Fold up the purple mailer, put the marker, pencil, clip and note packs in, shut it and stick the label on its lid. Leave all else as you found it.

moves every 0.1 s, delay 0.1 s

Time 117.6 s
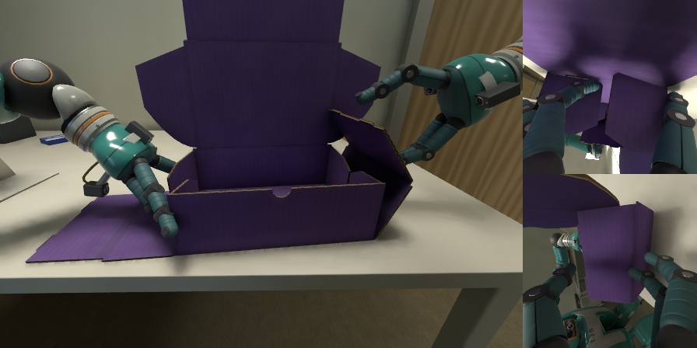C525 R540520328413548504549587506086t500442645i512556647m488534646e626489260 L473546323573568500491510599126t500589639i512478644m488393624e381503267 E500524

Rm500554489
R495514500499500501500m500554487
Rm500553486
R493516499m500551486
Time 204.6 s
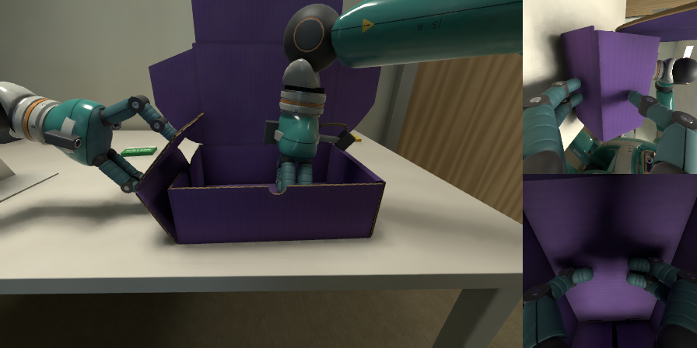C525 R507550328488599498505499400042t500470629i512530630m488529630e581484297 L465529327594533506533406497064t500533636i512451647m488452647e377508257 E500524

L468511499500499509500i500502500m500502500
L471514500500500509500t500498498i500503500m500503500
L475515501500500509500t500497498i500503500m500503500
L485510500t500497498i500504500m500504500
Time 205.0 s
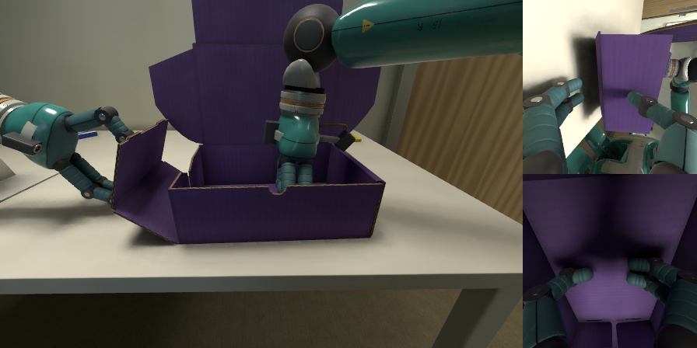C525 R507550328488599498505499400042t500470629i512530630m488529630e581484297 L450534326588547507547412496061t500532635i512454647m488455647e371502253 E500524

Lt500497498i500504500m500504500
L499501501t500507502i500503497m500503496
Lt500502497i500510486m500510485
Lt500499496i500511485m500510485
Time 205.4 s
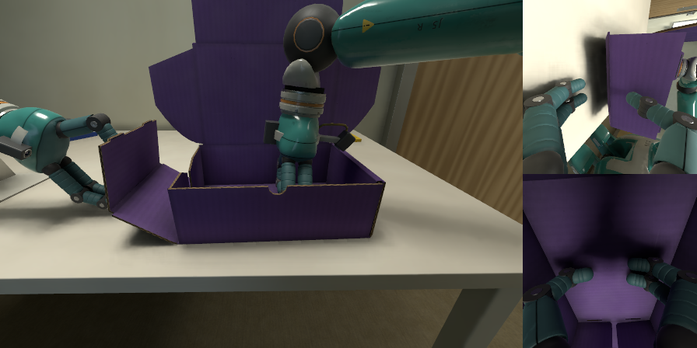C525 R507550328489599498505499400042t500470629i512530630m488529630e581484297 L447536325587549507550413496055t500530634i512458646m488459646e370501252 E500524

Li500510488m500509489
Li500510495m500509496
Li500508498m500508498
Lt500498500i500505499m500506499
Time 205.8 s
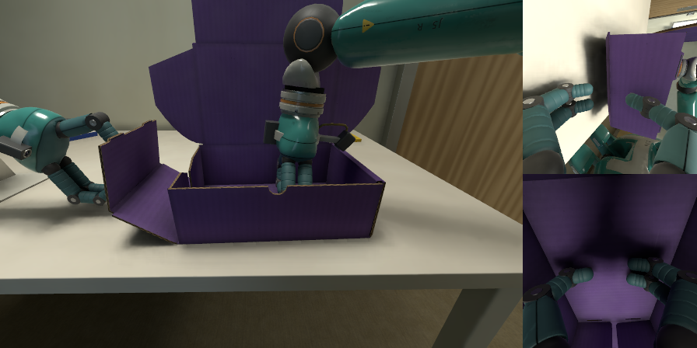C525 R507550328489599498505499400042t500470629i512530630m488529630e581484297 L447536326587549507550413496041t500529630i512471632m488471631e370501252 E500524

Lt500495500i500503499
L501502502
L504507502i500501500
L509510502
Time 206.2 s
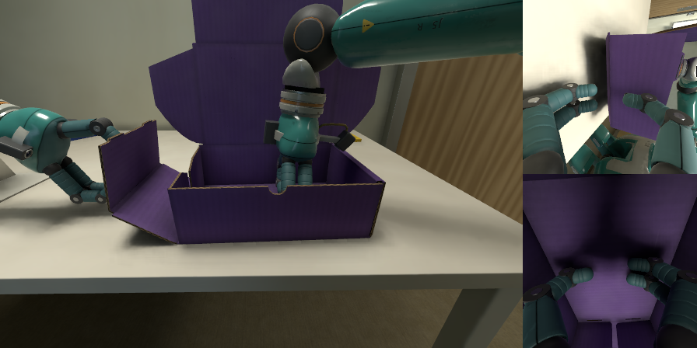C525 R507550328489599498505499400042t500470629i512530630m488529630e581484297 L447536326587549507550413496031t500525629i512476630m488477631e370501252 E500524

L515502502
L520491502
L523487502
L524489502
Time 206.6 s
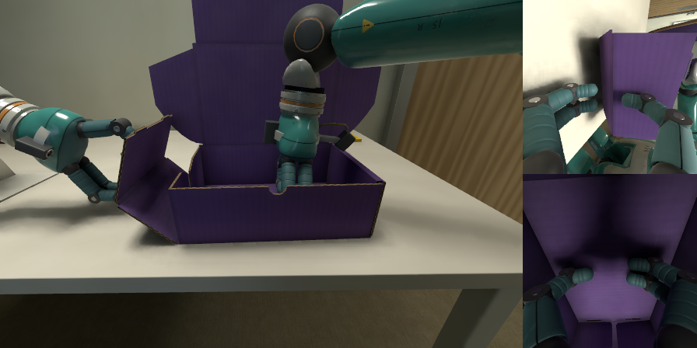C525 R507550328489599498505499400042t500470629i512530630m488529630e581484297 L453536326587549507549413496030t500524629i512477631m488477631e372502254 E500524

L525491502
L526494502500500501500t500501501
L525497502500500502500e506496513
L522500502501500504500
